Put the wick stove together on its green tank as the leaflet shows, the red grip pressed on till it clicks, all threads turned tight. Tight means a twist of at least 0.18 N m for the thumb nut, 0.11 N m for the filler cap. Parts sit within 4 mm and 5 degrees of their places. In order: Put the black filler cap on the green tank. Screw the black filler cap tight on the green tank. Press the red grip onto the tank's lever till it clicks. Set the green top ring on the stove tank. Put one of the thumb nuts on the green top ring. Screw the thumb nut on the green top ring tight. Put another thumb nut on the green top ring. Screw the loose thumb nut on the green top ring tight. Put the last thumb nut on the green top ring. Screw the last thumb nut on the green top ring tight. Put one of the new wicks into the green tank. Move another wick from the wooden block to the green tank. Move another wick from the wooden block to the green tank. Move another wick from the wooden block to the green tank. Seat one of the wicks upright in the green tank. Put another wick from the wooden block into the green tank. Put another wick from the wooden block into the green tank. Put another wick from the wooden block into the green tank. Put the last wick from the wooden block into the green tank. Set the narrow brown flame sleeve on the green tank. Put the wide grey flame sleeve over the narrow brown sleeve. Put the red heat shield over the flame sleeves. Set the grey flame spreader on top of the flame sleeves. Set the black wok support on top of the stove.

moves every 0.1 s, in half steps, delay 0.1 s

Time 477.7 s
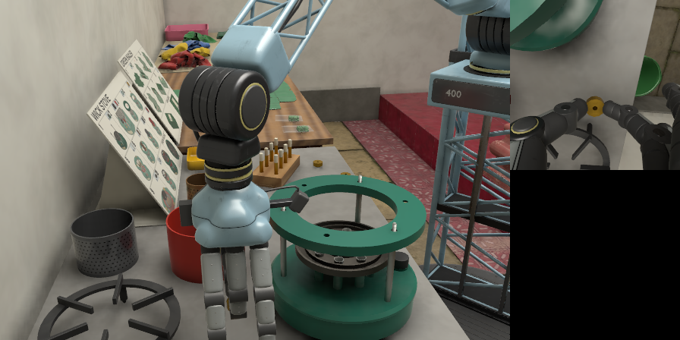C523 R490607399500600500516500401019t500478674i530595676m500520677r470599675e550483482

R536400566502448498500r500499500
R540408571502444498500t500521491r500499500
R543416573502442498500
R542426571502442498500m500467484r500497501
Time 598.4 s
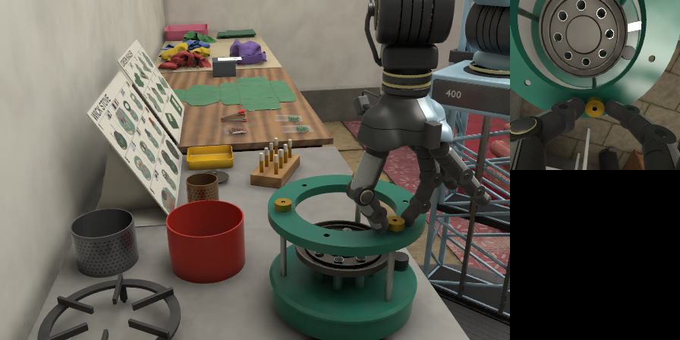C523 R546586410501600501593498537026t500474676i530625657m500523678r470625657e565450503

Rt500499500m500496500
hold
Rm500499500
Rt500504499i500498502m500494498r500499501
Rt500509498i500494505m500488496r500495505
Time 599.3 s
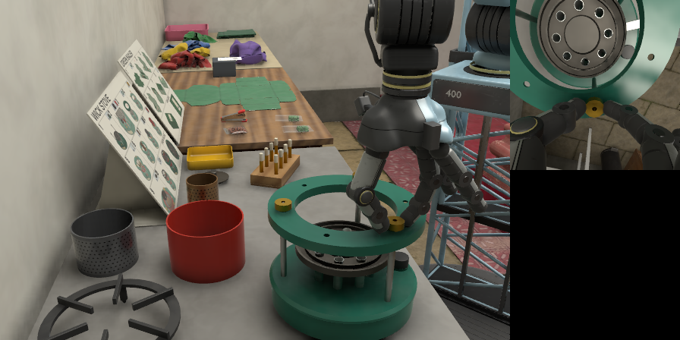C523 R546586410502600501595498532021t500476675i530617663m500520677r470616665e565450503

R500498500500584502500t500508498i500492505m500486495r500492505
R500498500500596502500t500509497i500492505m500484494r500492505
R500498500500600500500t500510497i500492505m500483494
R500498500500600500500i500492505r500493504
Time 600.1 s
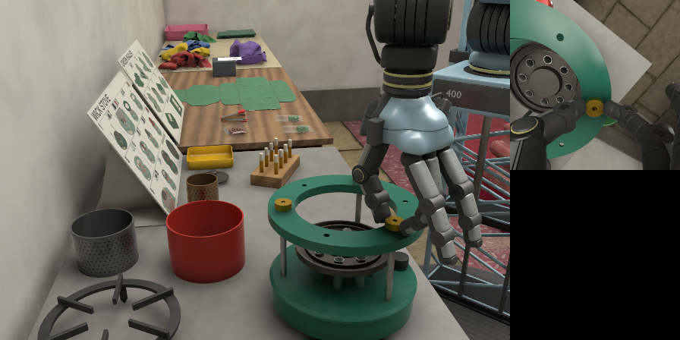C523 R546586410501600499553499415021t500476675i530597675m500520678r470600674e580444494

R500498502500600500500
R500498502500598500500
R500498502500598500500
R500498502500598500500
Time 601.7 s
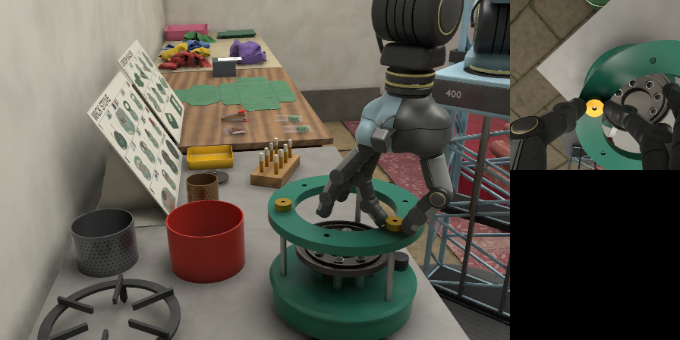C523 R546586410498600499425499566021t500477675i530596676m500520678r470600675e610442475

R504500501500600500500
R504500501500600500500
R502500500500598498500
R502500500500596498500t500506498i500499500m500489496
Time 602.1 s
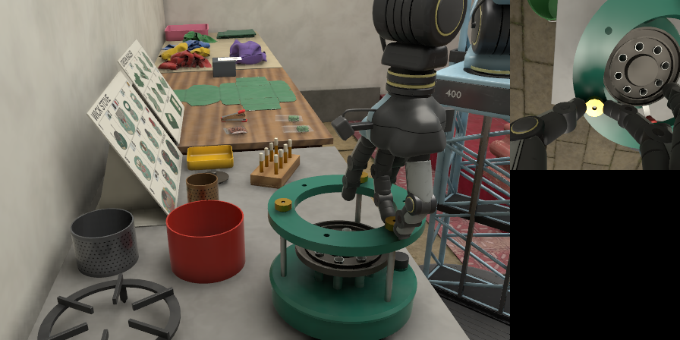C523 R546586410498600500487500599020t500476675i530596676m500520678r470600675e617445469

R502500500500588500500t500501499i500499500m500497499
R502500498500570500500t500499500i500501500m500501500
R502500498500538500500i500501500
Rm500501500
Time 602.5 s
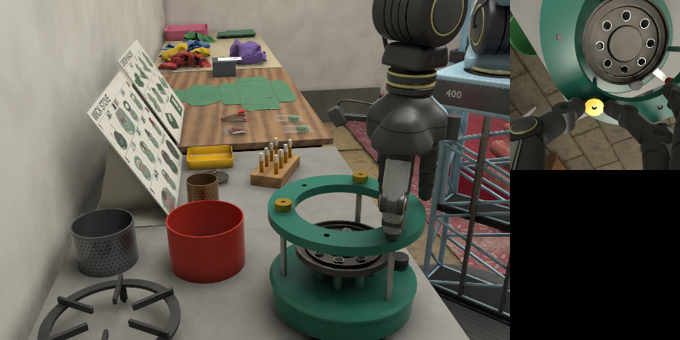C523 R546586410499600501543500590024t500475676i530596676m500521678r470600675e624448463

Rt500499500
Rt500496500m500503500
Rt500494500i500512494m500507500r500510494
R500500502500500500500i500517490r500514491
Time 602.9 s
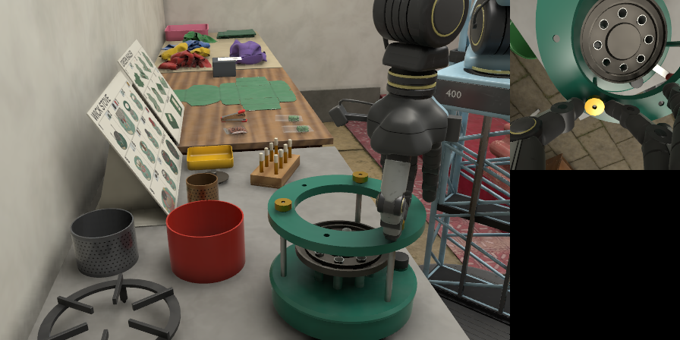C523 R546586410499600501544500590028t500473676i530596676m500524678r470600675e624448463

Rt500498500i500516490m500503500r500515490
R498498500500494500500i500515489r500514490
R498494500500480500500i500513490r500512491
R500492502500458500500r500508493
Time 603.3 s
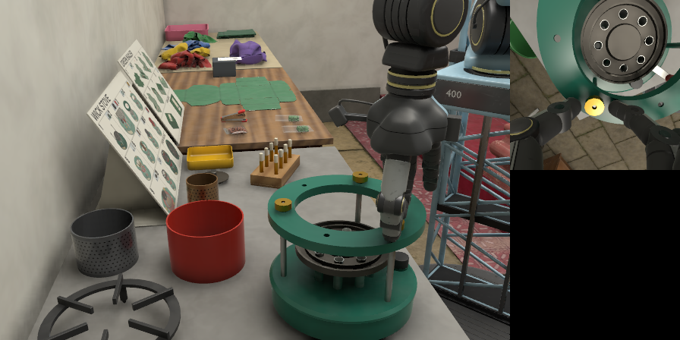C523 R546586410499600501541500591036t500469676i530616663m500528678r470618663e624448463

R502492502500430500500i500506495r500504496
R500492502500412500500r500503497
R498494500500406500500r500503497
R498498502500404500500r500503497
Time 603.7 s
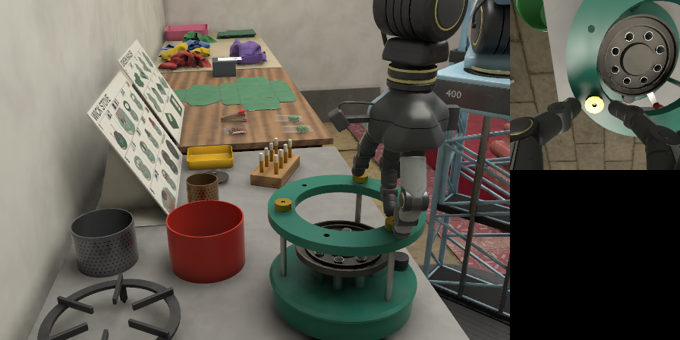C523 R546584411499600500491499600036t500469676i530624657m500528678r470621661e620445468

R500500500500404498500r500503497
R500498502500404498500r500503497
R500498502500404500500r500503497
R500498502498404500500
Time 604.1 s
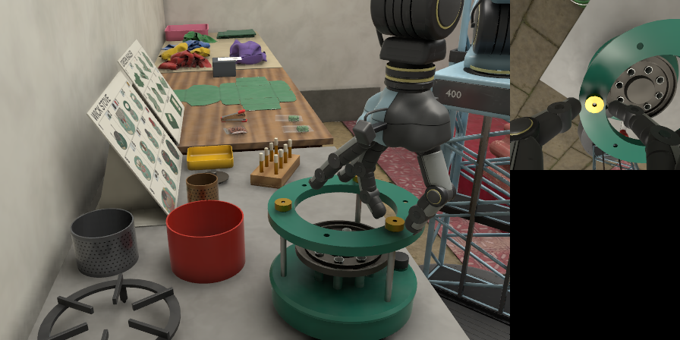C523 R546584411499600500429499571036t500469676i530624657m500528678r470619662e612442473

R500498500498406500500r500503497
R498500500500406500500r500503497
R500500500500404500500r500503497
R500500500500404500500r500504496
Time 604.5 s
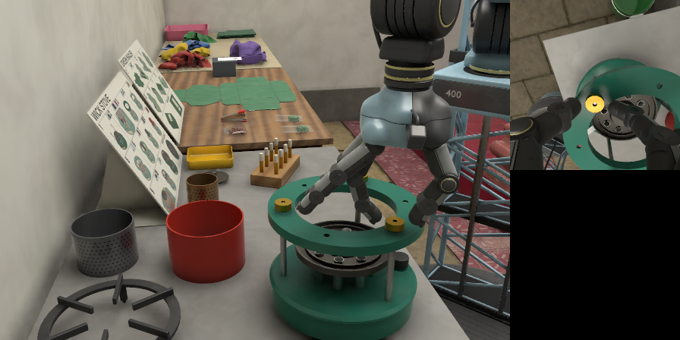C523 R546584410500600499400500510036t500469676i530624657m500528678r470616664e606441479

R498498502498404500500
R500498502498404500500r500506495
R500500502500404500500
R500500500500406500500
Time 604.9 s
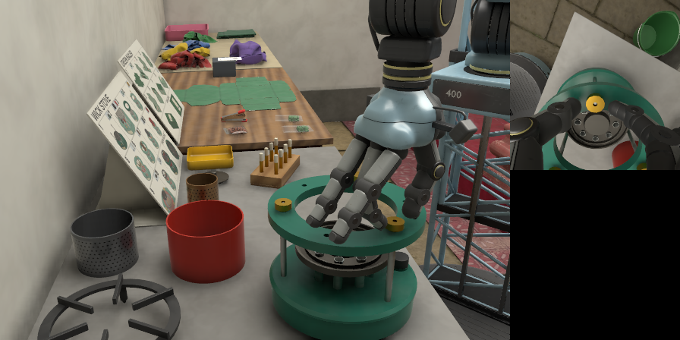C523 R546584411501600499417500444036t500469676i530624657m500528678r470616664e598440484

R498500500500406500500r500505496
R498500500500404500500r500505496
R500500500500404500500r500505496
R500500500500404500500r500504496
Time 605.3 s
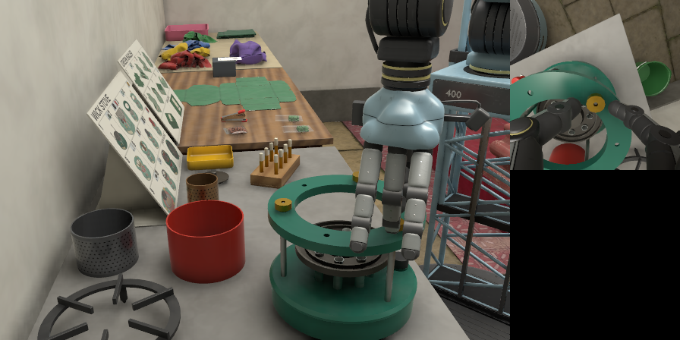C523 R546584411501600499472500404036t500469676i530624657m500528678r470621660e591441488

R500500500498404500500r500503497
R500500500498404500500
R500500500500406500500
R500500500500406502500
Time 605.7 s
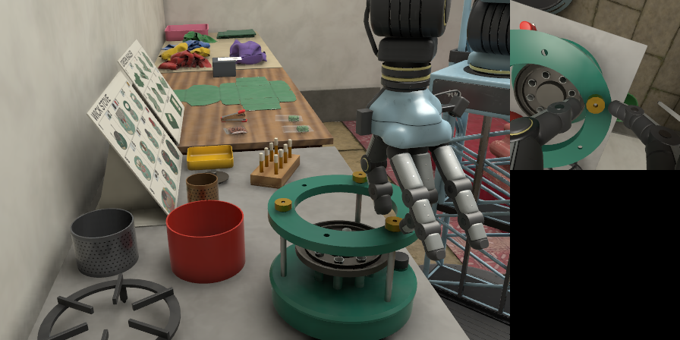C523 R546584411502600499540499408036t500469676i530624657m500528678r470624657e584442493

R500500500500404500500
R500502502500404500500
R500506500500406500500e456516524
R502508500500406500500
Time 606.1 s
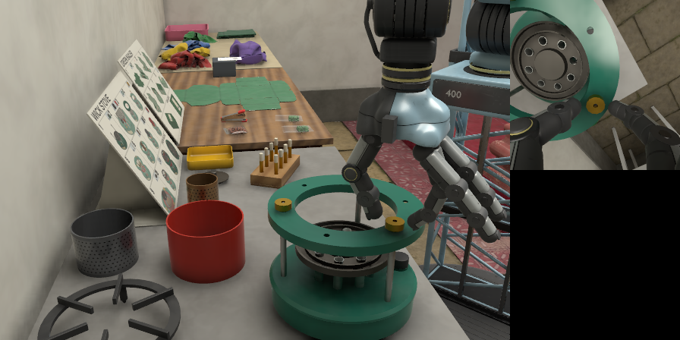C523 R546584410502600500589499455036t500469676i530624657m500528678r470625657e577444497

R500510500500404500500
R500508498498410500500t500503500m500497500
R500504498498426500500t500506500m500495500
R500502502500448500500t500505500m500495500
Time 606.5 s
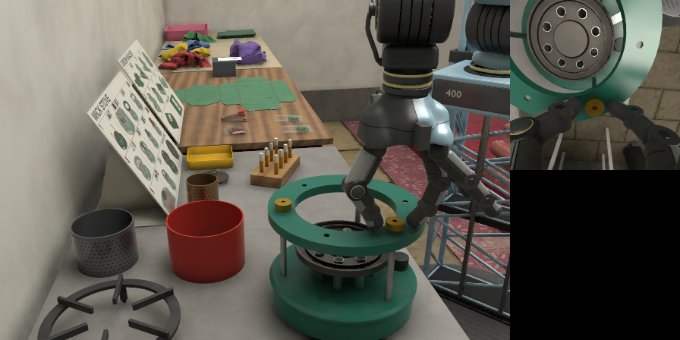C523 R546586410501600501598499519033t500471676i530624657m500527678r470625657e569448501

R500500502500476500500t500505500m500495500
R500500500500494500500t500505500m500495500
Rt500500501m500499500
Rt500503499i500499501m500494498r500498502
R502500500500512500500t500507497i500494505m500487495r500493506
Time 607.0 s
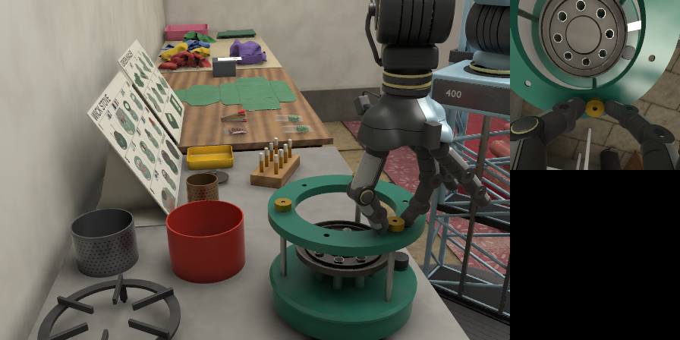C523 R546586410501600501594499535024t500475676i530624657m500522679r470625657e566449502

R502500500500538500500t500511495i500493506m500483493
R502500498500566500500t500511496i500492506r500492506
R502498498500586500500t500512496i500492506m500483494r500492506
R500498498500596500500i500492506r500492506
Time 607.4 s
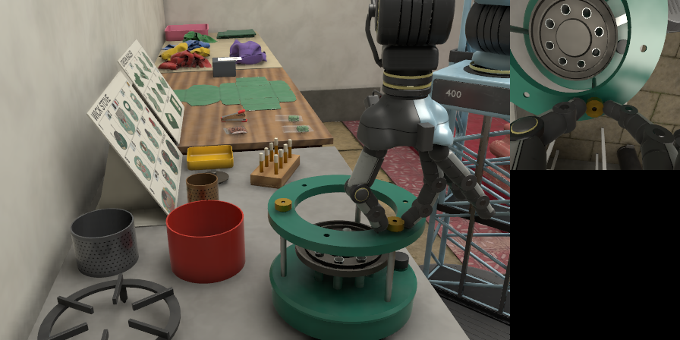C523 R546586410501600501599499511021t500476675i530618662m500520677r470618663e569448501

R500498498500600500500i500492505r500492505
R500498498500600500500i500492505m500484494r500492505
R502498498500598500500i500492505r500492505
R500496500500598500500i500492505r500492505
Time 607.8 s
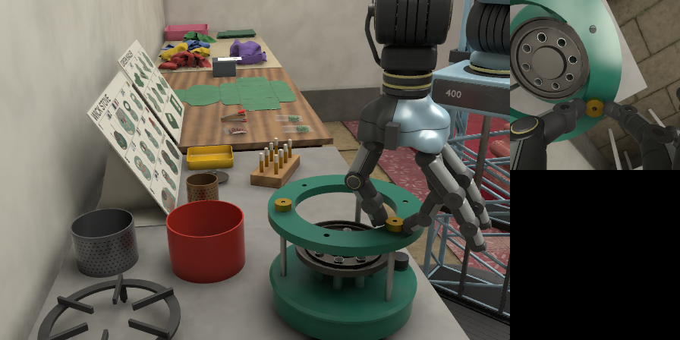C523 R546586410501600500583499444020t500476675i530608669m500520678r470608670e577445496

R500496500500598500500i500492504r500492504
R500498500500598500500i500492504
R500498500498598500500
R500496500498600500500i500496502r500496501
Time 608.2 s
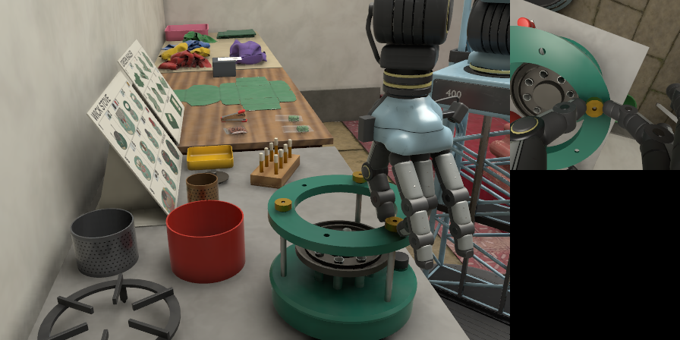C523 R546586410501600499527499404021t500476675i530598674m500520678r470598675e584442491

R500496500500600500500
R500498500500598500500
R502498500500598500500
R502498502500598500500
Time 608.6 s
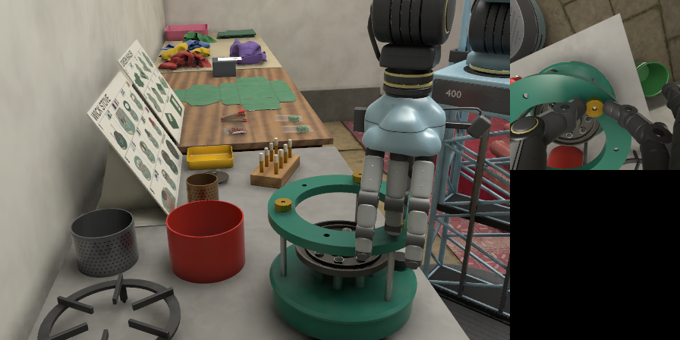C523 R546586410500600498457499410020t500477675i530595676m500520678r470594676e592441487

R502498502500598498500
R502498500500598498500
R502498500500600500500
R502498500500600500500
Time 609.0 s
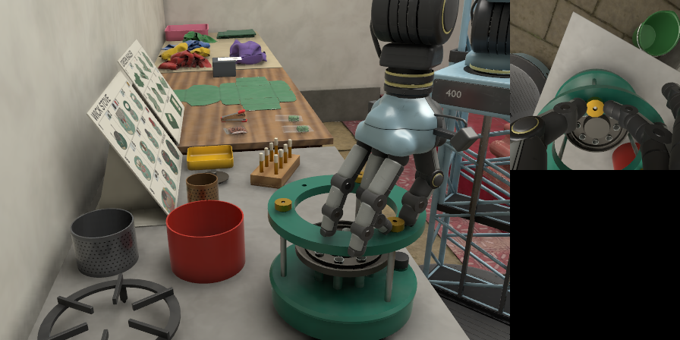C523 R546586410500600498409499459020t500477675i530595676m500521678r470594676e599441482

R502498502500598500500
R502500502500598500500
R504500501500598500500
R504500501500598500500
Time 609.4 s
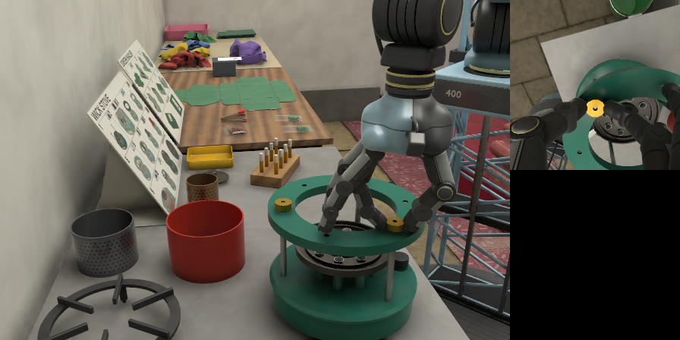C523 R546586410499600499404499529020t500477675i530595676m500521678r470594676e607442476

R504500503500598498500
R504500503500600498500
R504500501500600500500
R504500501500598500500
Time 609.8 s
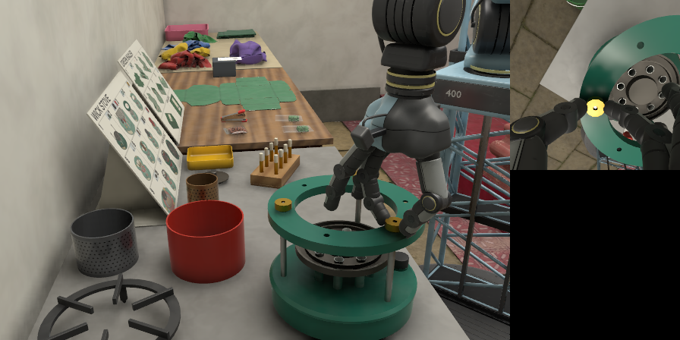C523 R546586410499600500447499585020t500478675i530595676m500521678r470594676e614444471

R504500501500598500500
R504500501500594498500t500506498m500489496
R504500501500586498500t500501500m500498500
R504500501500568500500t500499500m500501500
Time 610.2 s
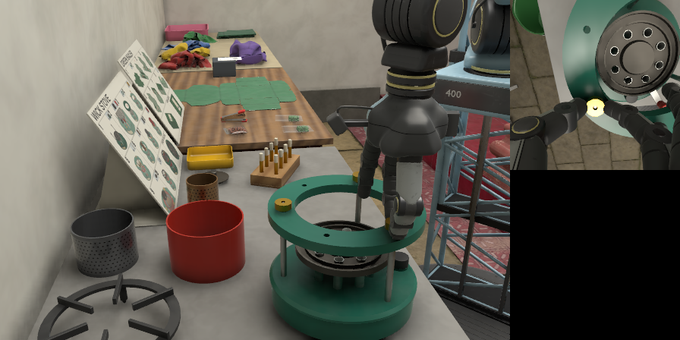C523 R546586410498600501506500600020t500478675i530595676m500521678r470594676e621447465

R504500501500536500500
Rt500500499m500501499
Rt500499500m500501500
Rt500496500i500504498m500505500r500504498
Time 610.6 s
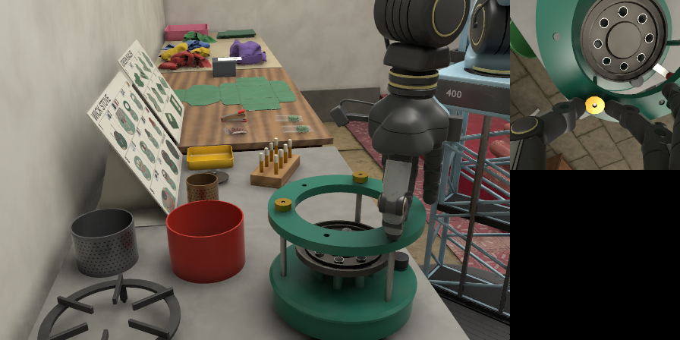C523 R547586410499600501544500590024t500476676i530595676m500523678r470594676e625448462

R500500500500500500500t500494500i500515492m500505500r500516492
Rt500494500i500517491r500520489
Rt500497500i500516490r500516490
R500500500500494500500i500515489r500515489
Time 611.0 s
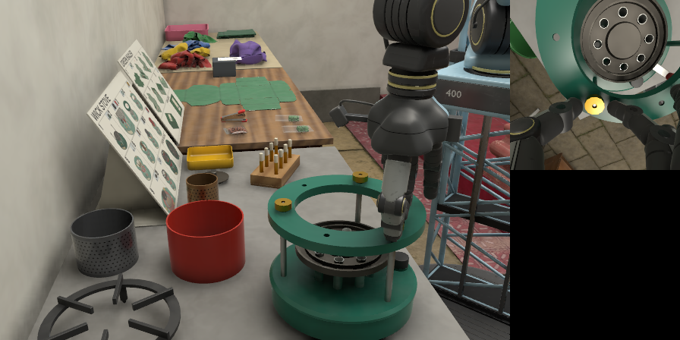C523 R547586410499600501544500590034t500471676i530607670m500527678r470607669e625448462

R498496502500480500500i500512490r500510493
R498492502500460500500i500509493r500507495
R498490502500434500500i500505496r500504497
R500492500500414500500
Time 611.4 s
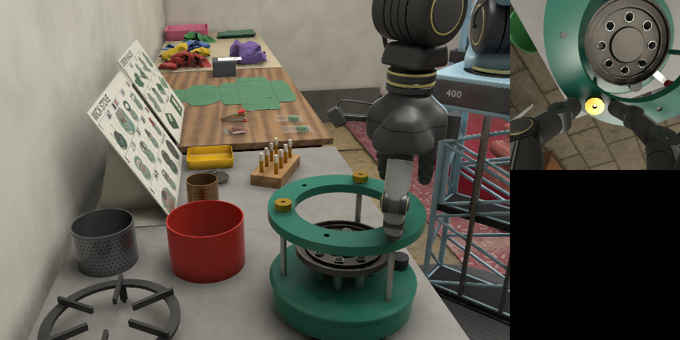C523 R546586410499600501535500594035t500469676i530621660m500528678r470622659e623447464

R500494502500406500500
R500496502500406500500
R500498502500404500500
R498500500500404500500
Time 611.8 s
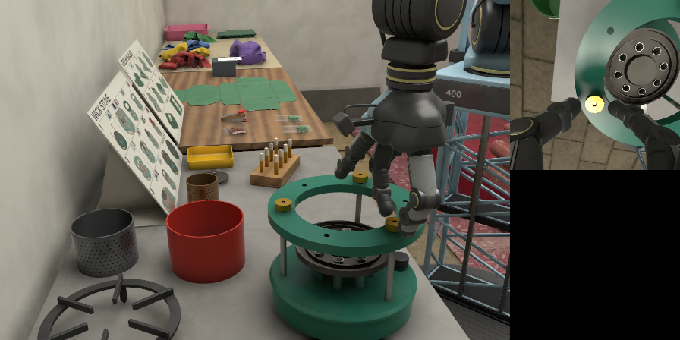C523 R546584410499600500467499595035t500469676i530624657m500528678r470624657e617444470

R498500502498404500500
R500500502498406500500
R500498500498406500500
R500498500500406500500
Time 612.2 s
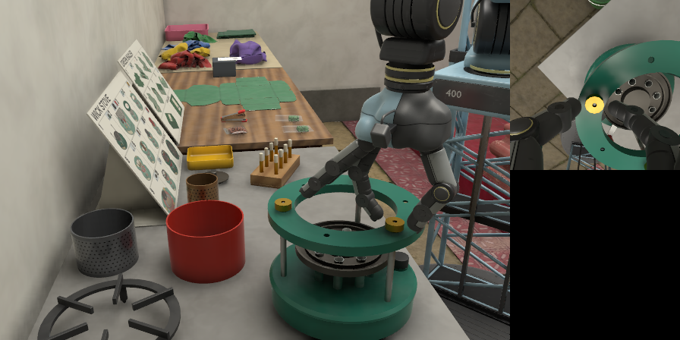C523 R546585410499600499419500559035t500469676i530624657m500528678r470624657e609441476

R500498500500404500500
R500500502500404500500
R500498502500406500500
R498500500498406500500
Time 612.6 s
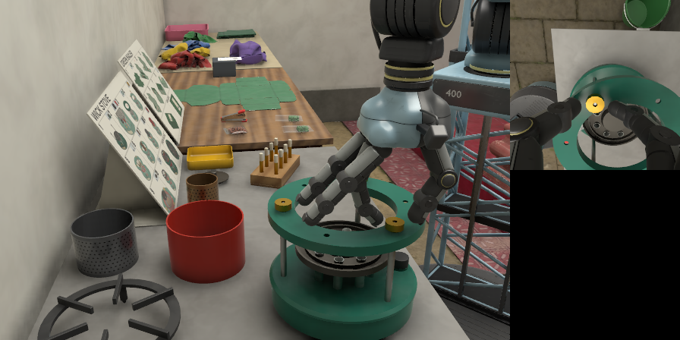C523 R546584410500600499401500485035t500469676i530624657m500528678r470624657e602440481

R498498500498406500500
R498500502500404500500
R500500500500404502500
R500500500500406500500
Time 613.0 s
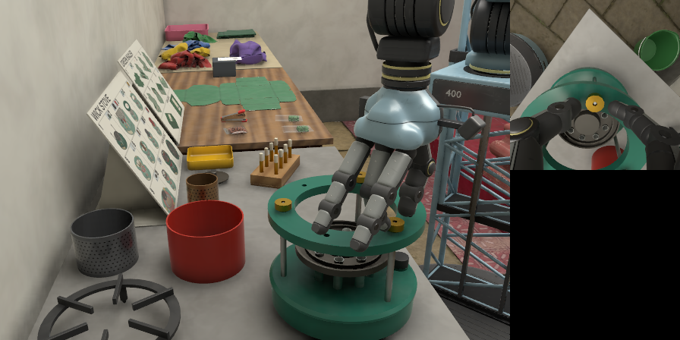C523 R546584411501600499433500426035t500469676i530624657m500528678r470624657e595440485

R500498500500406500500
R500500500500404500500
R500502500500404500500
R500500500500406500500
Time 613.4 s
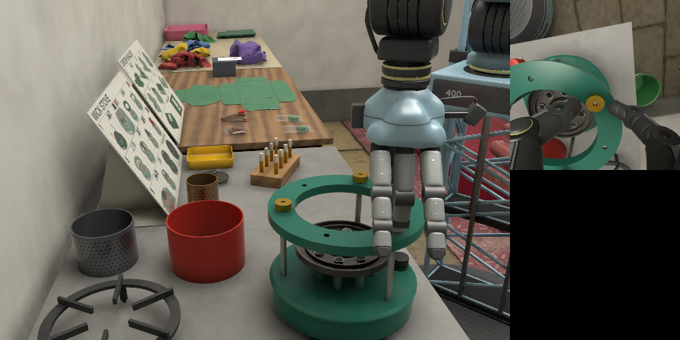C523 R546584410501600499495499400035t500469676i530624657m500528678r470624657e589441490

R500500500498406500500
R500500500498406500500
R500500500500404500500
R500502500500404500500
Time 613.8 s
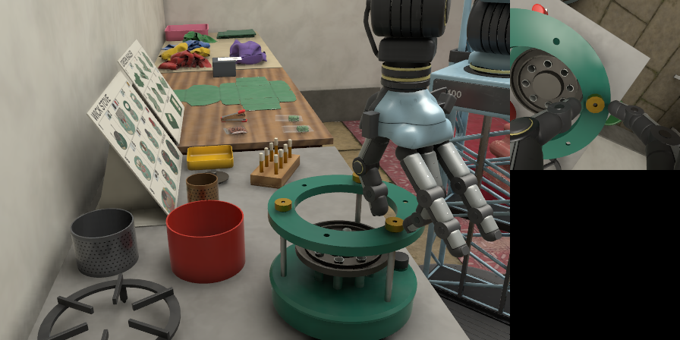C523 R546584410502600499560498420035t500469676i530624657m500528678r470624657e581442494

R502506500500406500500
R500508500500406500500
R500508498500404500500
R500508500498410500500t500502500m500498500
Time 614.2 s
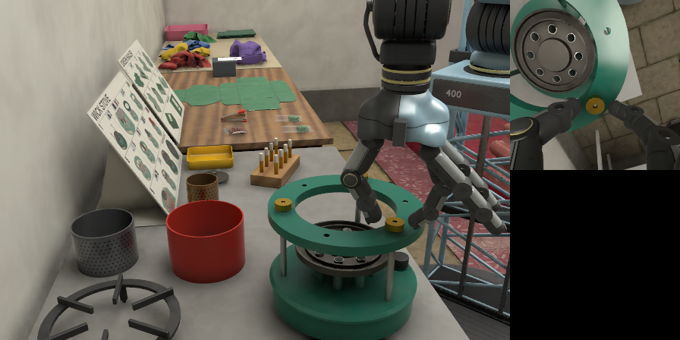C523 R546585410502600501597498476035t500469676i530624657m500528678r470624657e574445498

R500506500498426502500t500506500m500495500
R502502500500446502500t500505500
R502500498500472500500t500505500m500495500
Rt500505500m500495500
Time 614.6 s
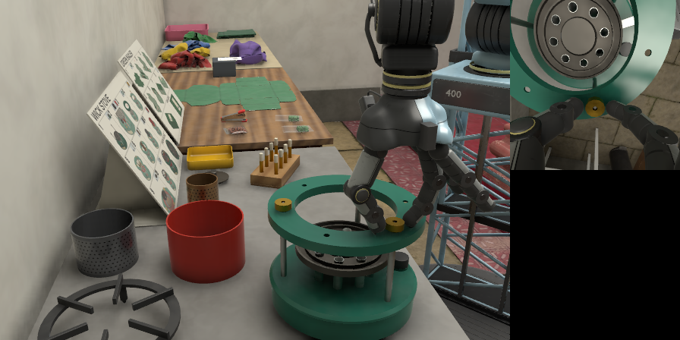C523 R546586410501600501595499530028t500473676i530624657m500524678r470624657e568448501

Rt500505500m500495500
Rt500507498i500499501m500489496
R500500502500508500500t500517493i500494505m500473488r500496503
R500500502500534500500t500527487i500493506m500459477r500492506
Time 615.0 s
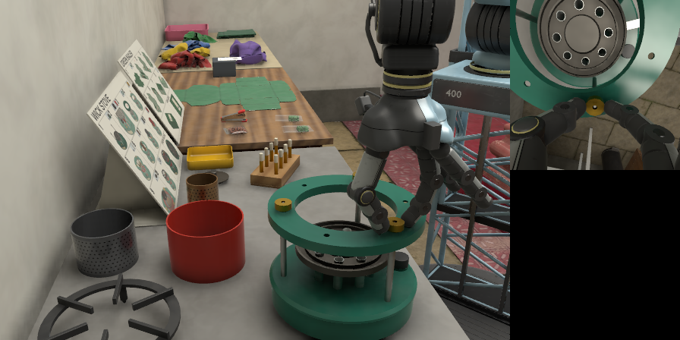C523 R546586410501600501594499534023t500476676i530624657m500522678r470624657e568449501

R500500500500560500500t500529486i500492506m500458476r500493506
R502498500500580500500t500529486i500492506m500457475r500492506
R502498500500588500500i500492506r500492506
R502498500500592500500i500492505r500492506
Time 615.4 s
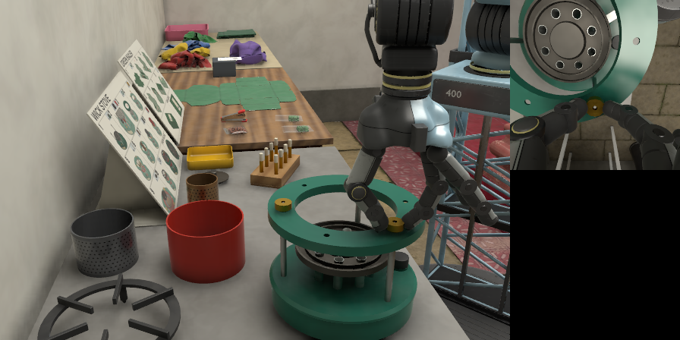C523 R546586410501600500600499497019t500478675i530615664m500520677r470617664e572447499

R502498500500592500500i500492505m500457476r500492505
R502498500500592500500i500492505r500492505
R502498502500592500500i500492505r500493504
R500498502500592500500i500492504r500493504
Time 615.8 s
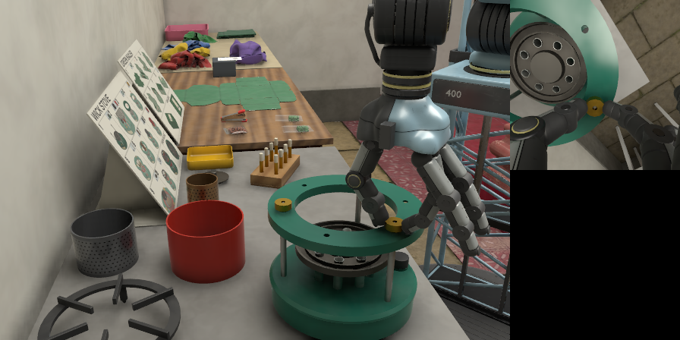C523 R546586410501600500577499437019t500478675i530606671m500519677r470606671e579444495

R500498502500592500500
R502498500500592498500
R502498500500592500500i500496502r500497501
R502498500500592500500
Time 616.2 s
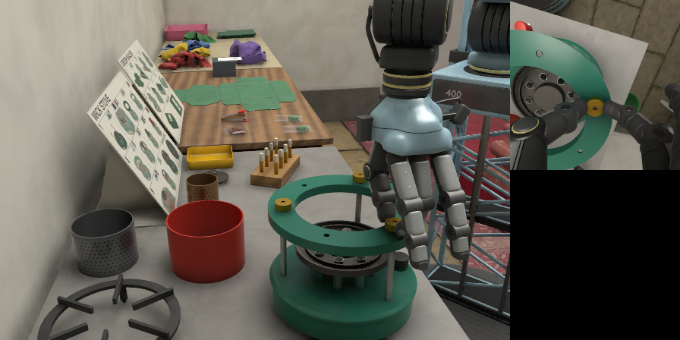C523 R546586410501600499522499402019t500478675i530598675m500520677r470600674e586442490

R502498500500592500500
R502500502498592500500r500497501
R502500500498592500500
R502500500500592500500
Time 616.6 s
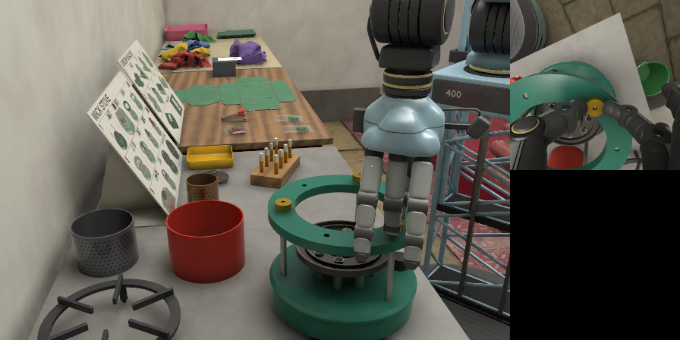C523 R546587410500600499457499410019t500478675i530595677m500520677r470597675e593441486

R502500500500592498500
R502500500500590498500
R502500500500590500500
R502502500500592500500
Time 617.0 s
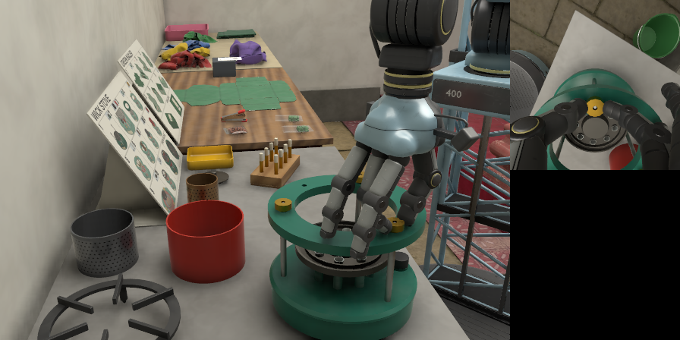C523 R546587410500600498411499455019t500478675i530594677m500520677r470595676e599441481

R502502500500588500500
R502502500500572500500
R502502500500558500500
R502502500500546500500
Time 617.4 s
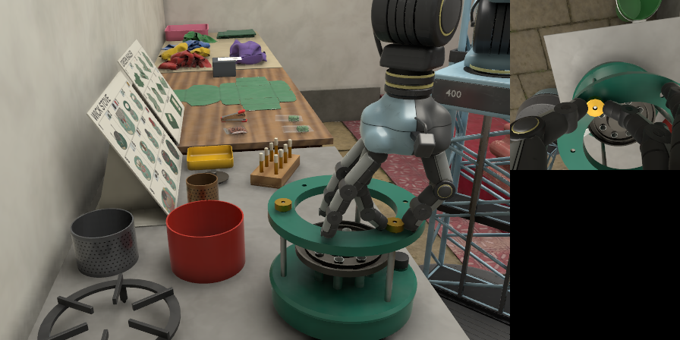C523 R546587410499600499401499514019t500478675i530594677m500520677r470595676e606442477

R502502500500540500500
R502502500500538500500
R502502502500538500500
R502502500500538500500
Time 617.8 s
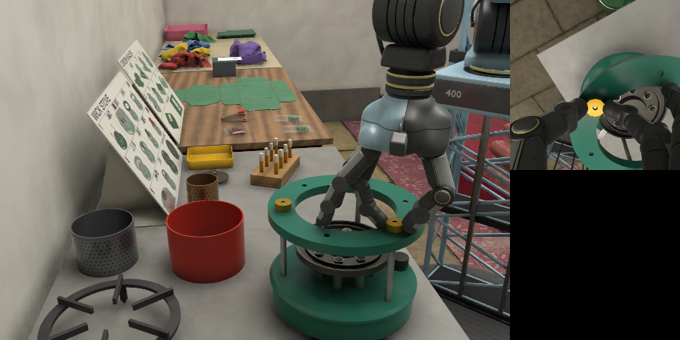C523 R546587410499600499410499544019t500478675i530594677m500520677r470595676e609442474

R502502500500540500500
R502502500500540500500
R502502500500536500500
R500500500500500500500
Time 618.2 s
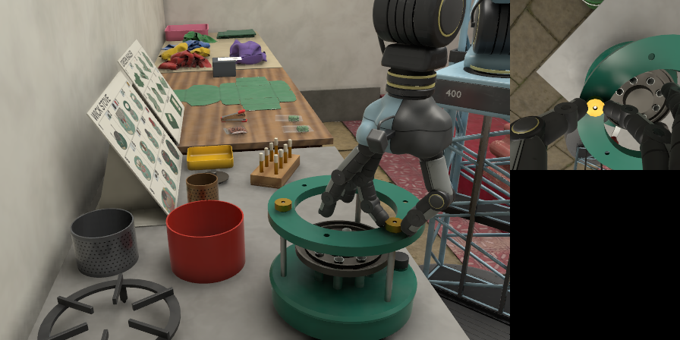C523 R546587410498600499426499567019t500478675i530594677m500520677r470595676e612443472

hold
hold
hold
hold
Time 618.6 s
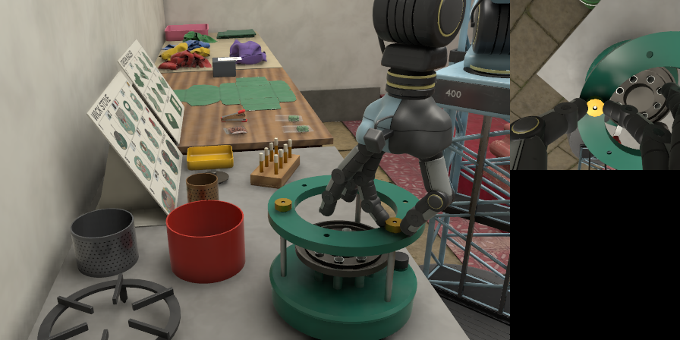C523 R546586410498600500426499567018t500478675i530594677m500520677r470595676e612443472

R500500500500502500500
R500500500500512500500
R500502500500522500500
R500502500500518500500
